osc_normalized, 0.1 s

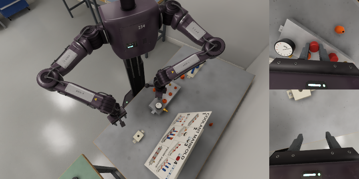R 405 -249 972, 0 0 -100, 34 -94 0, 68. L 311 72 923, 0 0 -100, -86 51 0, 27. Base. Camera 749 -150 1848, -52 6 -85, 31 94 -12

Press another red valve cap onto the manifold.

[0.000, 0.000, 0.000, 0.000, 0.000, 0.000, -0.23, 0.000, 0.000, 0.000, 0.000, 0.000, 0.000, 0.17, 0.000, 0.000, 0.000]
